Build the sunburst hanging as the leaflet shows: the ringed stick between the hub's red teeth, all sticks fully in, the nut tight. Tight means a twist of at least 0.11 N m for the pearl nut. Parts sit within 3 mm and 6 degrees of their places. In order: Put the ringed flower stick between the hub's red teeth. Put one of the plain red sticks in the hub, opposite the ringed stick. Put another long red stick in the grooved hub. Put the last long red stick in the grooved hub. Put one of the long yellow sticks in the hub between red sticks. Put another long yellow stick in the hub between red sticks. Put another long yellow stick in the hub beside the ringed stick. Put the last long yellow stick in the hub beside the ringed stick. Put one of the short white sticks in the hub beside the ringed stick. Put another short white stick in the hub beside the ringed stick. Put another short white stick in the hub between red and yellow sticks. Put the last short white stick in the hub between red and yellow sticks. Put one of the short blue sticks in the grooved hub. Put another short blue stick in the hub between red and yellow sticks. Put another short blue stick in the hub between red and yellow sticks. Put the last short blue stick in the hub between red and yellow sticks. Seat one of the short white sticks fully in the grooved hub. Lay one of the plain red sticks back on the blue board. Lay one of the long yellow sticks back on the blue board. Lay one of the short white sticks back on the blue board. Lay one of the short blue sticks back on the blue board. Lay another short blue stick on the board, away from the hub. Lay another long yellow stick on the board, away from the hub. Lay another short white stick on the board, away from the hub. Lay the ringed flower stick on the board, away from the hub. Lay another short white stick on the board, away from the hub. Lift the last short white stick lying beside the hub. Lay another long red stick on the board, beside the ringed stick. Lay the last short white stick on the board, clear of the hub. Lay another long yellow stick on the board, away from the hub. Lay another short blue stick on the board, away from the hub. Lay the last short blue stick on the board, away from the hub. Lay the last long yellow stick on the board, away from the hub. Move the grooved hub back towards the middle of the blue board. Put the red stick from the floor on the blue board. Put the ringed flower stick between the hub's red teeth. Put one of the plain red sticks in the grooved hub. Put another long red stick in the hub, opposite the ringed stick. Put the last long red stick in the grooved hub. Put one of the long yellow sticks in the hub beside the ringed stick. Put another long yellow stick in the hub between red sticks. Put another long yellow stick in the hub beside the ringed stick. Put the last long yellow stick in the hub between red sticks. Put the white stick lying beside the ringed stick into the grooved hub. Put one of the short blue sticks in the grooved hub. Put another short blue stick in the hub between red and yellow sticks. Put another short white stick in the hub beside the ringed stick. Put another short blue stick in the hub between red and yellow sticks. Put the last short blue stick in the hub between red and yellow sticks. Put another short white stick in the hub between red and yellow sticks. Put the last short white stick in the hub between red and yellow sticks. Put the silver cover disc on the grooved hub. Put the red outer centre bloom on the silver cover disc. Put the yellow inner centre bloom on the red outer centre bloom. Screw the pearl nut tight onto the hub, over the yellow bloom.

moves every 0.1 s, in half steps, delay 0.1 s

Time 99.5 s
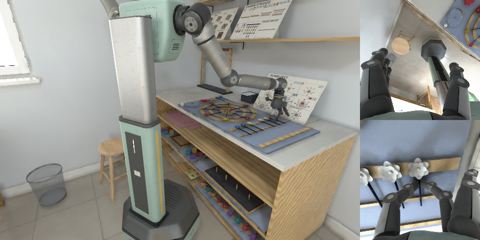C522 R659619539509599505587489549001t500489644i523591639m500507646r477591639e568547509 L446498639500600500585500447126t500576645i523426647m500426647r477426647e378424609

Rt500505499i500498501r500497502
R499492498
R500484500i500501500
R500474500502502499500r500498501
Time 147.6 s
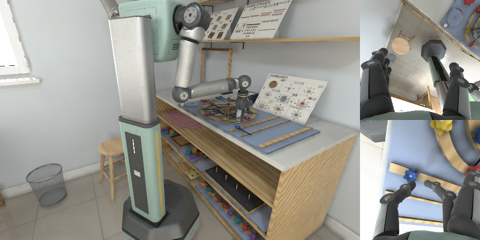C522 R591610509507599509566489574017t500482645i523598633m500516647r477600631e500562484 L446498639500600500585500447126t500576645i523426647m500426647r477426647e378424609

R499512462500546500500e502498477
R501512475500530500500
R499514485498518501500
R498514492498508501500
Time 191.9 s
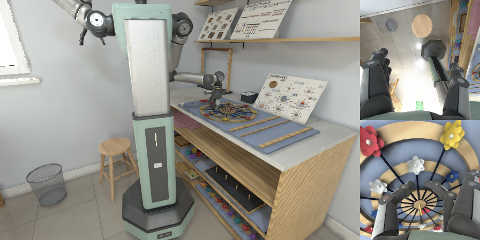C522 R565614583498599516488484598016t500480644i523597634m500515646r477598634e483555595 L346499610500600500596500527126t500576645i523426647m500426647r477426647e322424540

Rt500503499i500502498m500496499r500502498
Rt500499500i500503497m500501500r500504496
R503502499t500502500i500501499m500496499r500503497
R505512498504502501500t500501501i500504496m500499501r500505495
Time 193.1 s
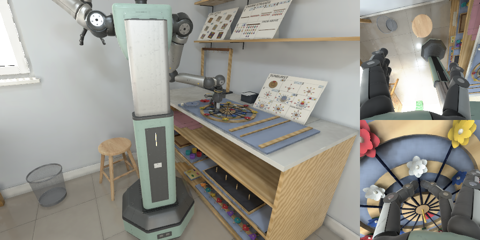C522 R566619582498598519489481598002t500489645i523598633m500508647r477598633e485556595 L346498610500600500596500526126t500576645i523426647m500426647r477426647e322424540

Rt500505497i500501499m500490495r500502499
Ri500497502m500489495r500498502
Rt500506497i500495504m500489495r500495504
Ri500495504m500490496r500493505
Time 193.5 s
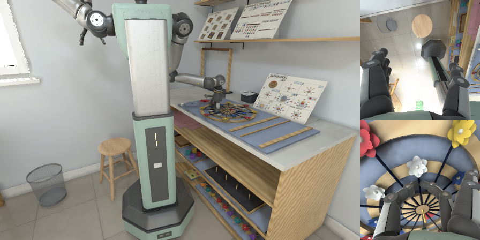C522 R566619583498598519489481598000t500489645i523593637m500507646r477596635e485556595 L346498610500600500596500526126t500576645i523426647m500426647r477426647e322424540

Ri500497502r500494505
hold
R503500499i500498501r500496503
R504500500i500497502r500498502
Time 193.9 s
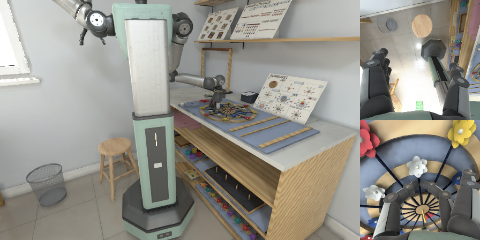C522 R566619583498598519489481598000t500489645i523589640m500506646r477589640e485556595 L346498610500600500596500526126t500576645i523426647m500426647r477426647e322424540

R505500498
R505500498i500496502
Ri500498501
hold
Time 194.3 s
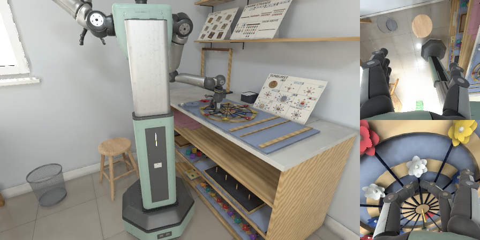C522 R567619582498598519489481598000t500489645i523585642m500506646r477588641e486556595 L346498610500600500596500526126t500576645i523426647m500426647r477426647e322424540

Ri500497501
hold
R501500498500502500500
R500500500500504500500i500496502r500501499
R501500503500504500500
R502500501i500496502
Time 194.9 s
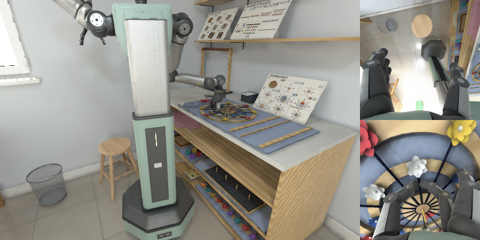C522 R567619583499598519491481598000t500489645i523580644m500506646r477585642e485556594 L346498610500600500596500526126t500576645i523426647m500426647r477426647e322424540

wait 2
Rm500491496
Rt500503499m500496498r500502499
Rt500499500i500501500m500500501r500501500
Rm500501500
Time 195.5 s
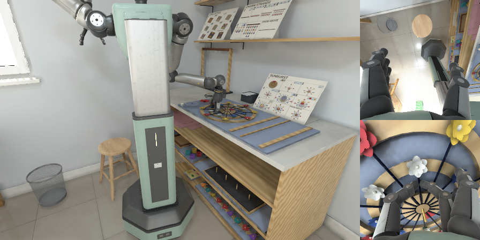C522 R567619583499598519491481598002t500488645i523579645m500508647r477585643e485556594 L346498610500600500596500526126t500576645i523426647m500426647r477426647e322424540

Rt500499500
Rt500499500i500499500m500501499
Rt500498500i500502499m500502500r500502499
Rt500494500i500506496m500508500r500505497
Rt500493500i500514492m500508500r500510493
Rt500495500i500517489r500511492
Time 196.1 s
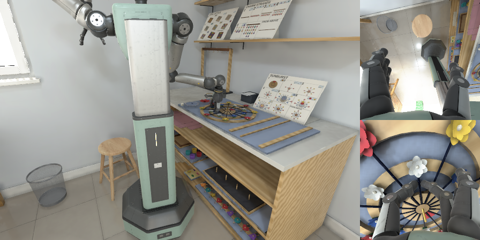C522 R567619583499598519491481598010t500485645i523582643m500512646r477588641e485556594 L346498610500600500596500526126t500576645i523426647m500426647r477426647e322424540

Rt500498500i500515490r500507495
Ri500511492
Ri500507494r500504496
Rr500504496
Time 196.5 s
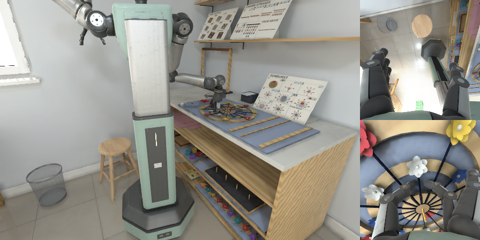C522 R567619583499598519491481598018t500481645i523600632m500517646r477596635e485556594 L346498610500600500596500526126t500576645i523426647m500426647r477426647e322424540

Re509498510
Rr500504497
R500494500i500502498e511498515
R501482498e507494520
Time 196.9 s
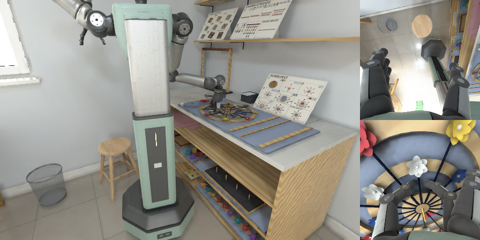C522 R567619583499598519491481598018t500481645i523598633m500517646r477596635e487556597 L346498610500600500596500526126t500576645i523426647m500426647r477426647e322424540

R503464499i500502498r500504496e506492524
R500450500497500501500r500504496e504490523
R500446500493500502500
R502448501487500499500i500503497
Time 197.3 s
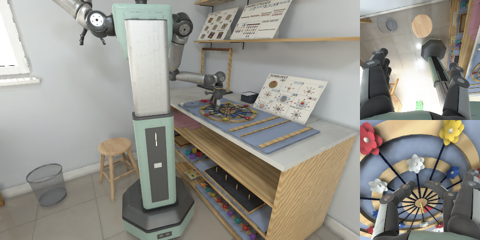C522 R567609583499599516491484598018t500481645i523596635m500517646r477598633e488554601 L346498610500600500596500526126t500576645i523426647m500426647r477426647e322424540

R502460501484500498500
R502478501481500499500
R502492501483500500500e495514462
R500498500489500500500e502506484
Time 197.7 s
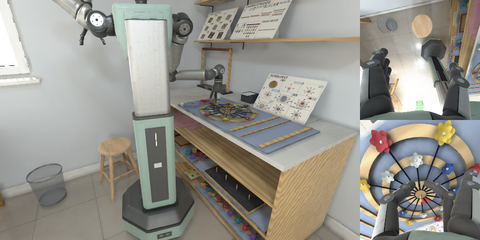C522 R567603583500600503491497600018t500481645i523595636m500517646r477598633e485557593 L346498610500600500596500526126t500576645i523426647m500426647r477426647e322424540

R502500501494500500500i500505496
hold
R501500498
Ri500504496
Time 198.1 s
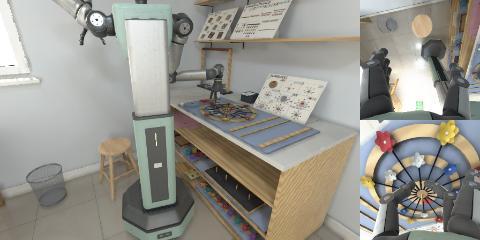C522 R567603583500600500491500600018t500481645i523598633m500517646r477598633e485557591 L346498610500600500596500526126t500576645i523426647m500426647r477426647e322424540

Ri500504497
hold
Ri500504496
R503500499i500502498
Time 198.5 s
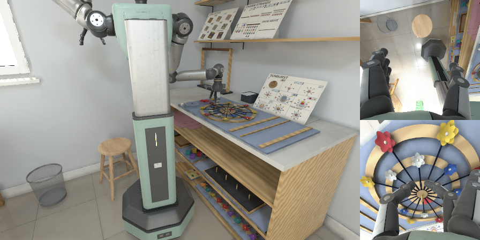C522 R567603583500600500491500600018t500481645i523602630m500517646r477598633e485557591 L346498610500600500596500526126t500576645i523426647m500426647r477426647e322424540

hold
R503500499
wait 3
Rt500495502m500506502
Rt500478506m500522505
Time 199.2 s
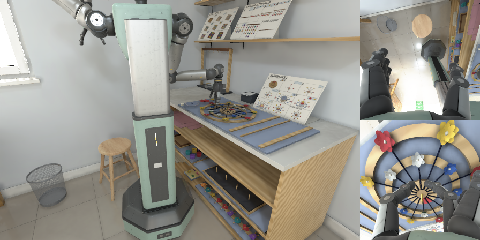C522 R567603583500600500491500600022t500479646i523603629m500519647r477598633e485557591 L346498610500600500596500526126t500576645i523426647m500426647r477426647e322424540

Rt500459505m500542504
Rt500452499m500548499
Rt500458494m500538495
hold
